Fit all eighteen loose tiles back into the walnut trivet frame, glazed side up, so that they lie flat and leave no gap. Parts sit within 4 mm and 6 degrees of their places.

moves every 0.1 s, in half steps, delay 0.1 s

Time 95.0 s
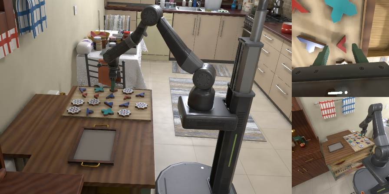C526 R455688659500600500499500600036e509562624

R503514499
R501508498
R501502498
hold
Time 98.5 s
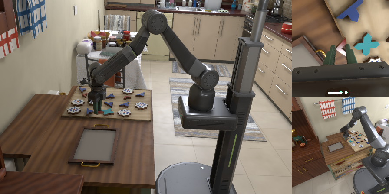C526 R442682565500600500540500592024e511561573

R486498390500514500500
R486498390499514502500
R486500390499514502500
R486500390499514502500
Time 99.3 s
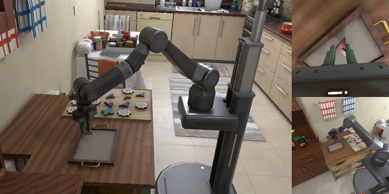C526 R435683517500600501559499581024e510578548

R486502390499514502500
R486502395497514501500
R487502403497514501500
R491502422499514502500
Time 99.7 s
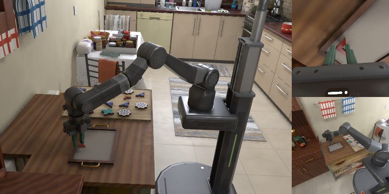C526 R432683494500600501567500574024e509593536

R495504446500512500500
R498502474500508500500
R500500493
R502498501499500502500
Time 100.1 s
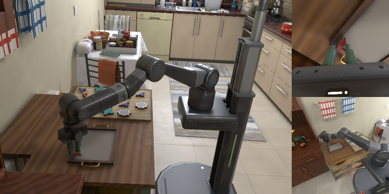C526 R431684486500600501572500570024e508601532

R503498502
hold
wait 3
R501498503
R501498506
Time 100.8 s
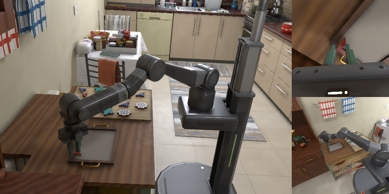C526 R431684486499600501572500570024e509601532

hold
hold
hold
R503510502
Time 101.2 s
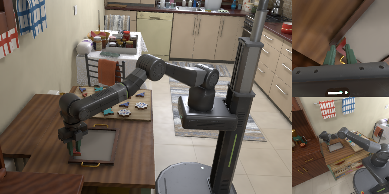C526 R431684487499600501572500570024e509600532

R505522503498500499500
R503524502
R502516501
R500510500
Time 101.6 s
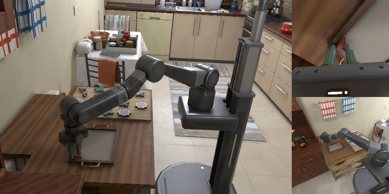C526 R431689487500600500572500570024e508602532

R501504498
R500502500
R500500500
hold
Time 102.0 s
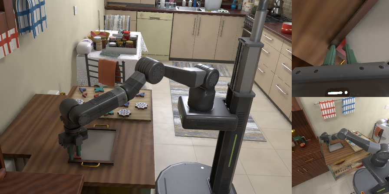C526 R431690487500600500572500570024e508604532

R500500500499500502510
R500500500499500502507
hold
hold
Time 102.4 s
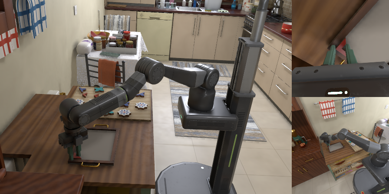C526 R431690486500600500572500570034e508604532

hold
hold
hold
hold
R502478501
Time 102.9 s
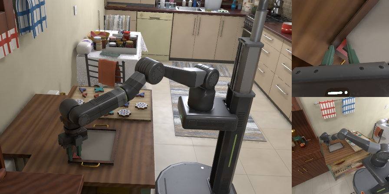C526 R431690486499600500572500570031e508604532

R502460508
R499462542500506500500
R493474579500512500503
R488484602500516500500
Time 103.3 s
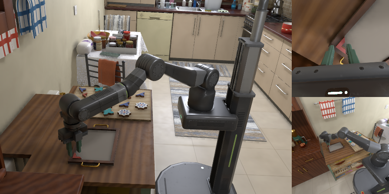C526 R430685492499600500574500567031e508595537

R488488605500516500500
R487492607500516500500
R489492608500516500500
R489494608500516500500
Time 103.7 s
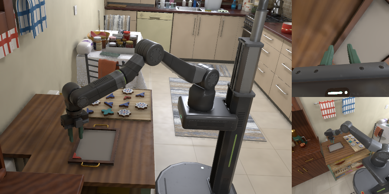C526 R427683515499600500581501558034e505584548

R489494608500514500500
R489496608500514500500
R489496608501516498500
R489496608501516498500
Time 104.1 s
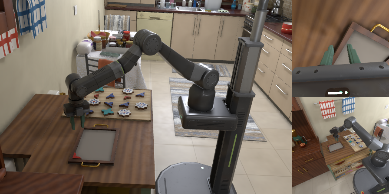C526 R424682538499600499587501549034e503578560

R487496607502514501500
R487496607502514501500
R489498608500516500500
R489498608500516500500
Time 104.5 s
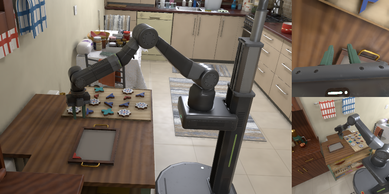C526 R421682560500600500592500538034e500575572

R489498608500514500500
R487500607500514500500
R487500607500516500500
R487500607502516501500
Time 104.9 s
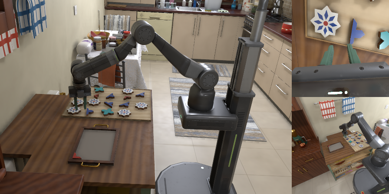C526 R418682584500600500596500528034e497574584

R490500606502516501500
R490502606500514500500
R488502605500514500500
R487504607500516500500
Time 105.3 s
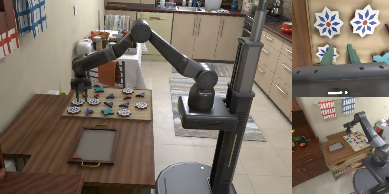C526 R416682607500600500599500517034e494577596

R488506605500516500500
R489506603502514501500
R491508597502514501500
R493510577500516500500
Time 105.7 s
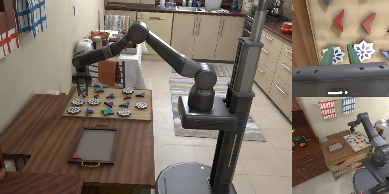C526 R413684629500600500600500505034e492582608

R495512554500514500500
R498508528500508500500
hold
hold
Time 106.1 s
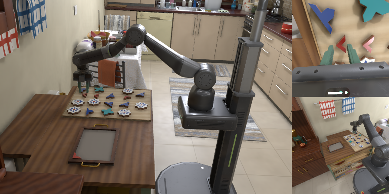C526 R412686639500600499600500497034e490586613

R501498498502500501500
hold
R501500498
R501506498
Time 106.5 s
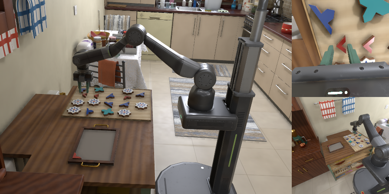C526 R411686639500600500600500497034e490585612

R503514499500502500500
R503518499
R503516499
R501510498
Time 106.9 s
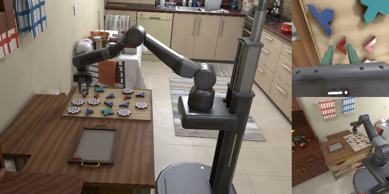C526 R412690639500600500600500496034e489587613

R501504498
hold
R503500499500500500482
hold
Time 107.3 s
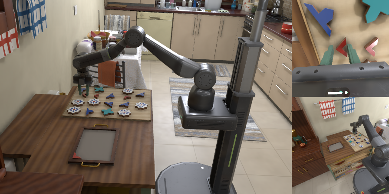C526 R411691639500600500600500496034e489588612

hold
hold
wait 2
R501498498502500501491
R501494498
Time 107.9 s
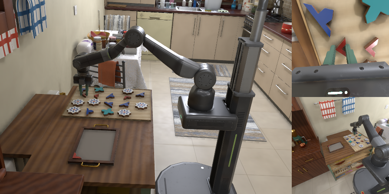C526 R412691639500600500600500496024e489588612

R502478497500498500500
R506464492500496500500
R515468467500484500500
R525480437500470500500
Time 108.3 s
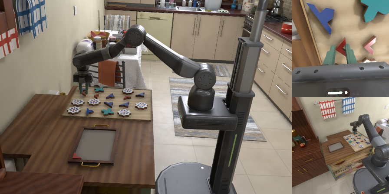C526 R412686638499600500600501499024e491583611

R530490419500464500500
R533492414500464500500
R534494412499464497500
R532494411498464499500
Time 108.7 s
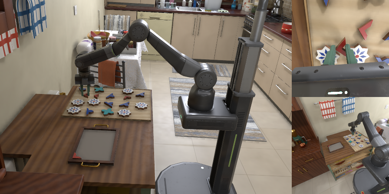C526 R418684621499600500597501525024e495575601

R532496411500464500500
R533496414500464500500
R533496414500462500500
R533496414500462500500
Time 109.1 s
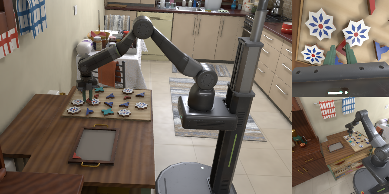C526 R425684601500600500586500550024e500569590

R534498412500464500500
R533498414498464499500
R533498414498464499500
R533496414498464499500
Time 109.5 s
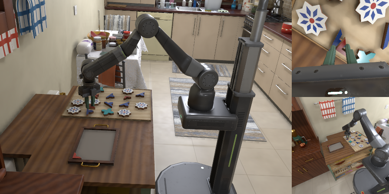C526 R432684583500600500569500572024e504566580

R533496414500464500500
R533498414500464500500
R535500415500464500500
R535498415498464499500
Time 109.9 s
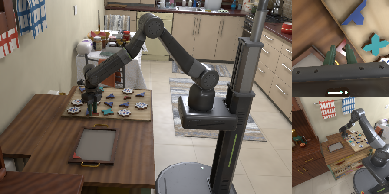C526 R439683564500600501547500588024e509564570

R533498414498464499500
R533498414500464500500
R533498414499464502500
R532498416497464501500
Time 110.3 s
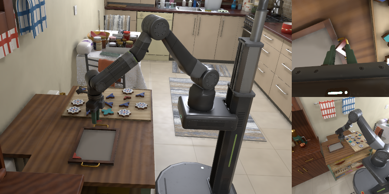C526 R446684545500600501521499598024e514564561

R532498416498464499500
R533500414500464500500
R533500414500464500500
R533500417500464500500
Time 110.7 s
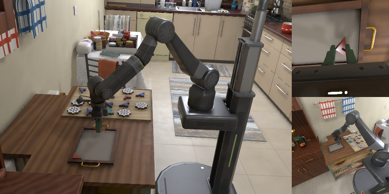C526 R452684526500600500494500600024e519565551

R533500417498464499500
R535500415498462499500
R533500414499462502500
R532500416499464502500
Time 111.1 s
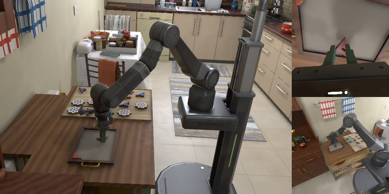C526 R459684507500600500466500594024e523568541

R530500422498464499500
R527502429498464499500
R522504445500464500500
R515504462500466500500
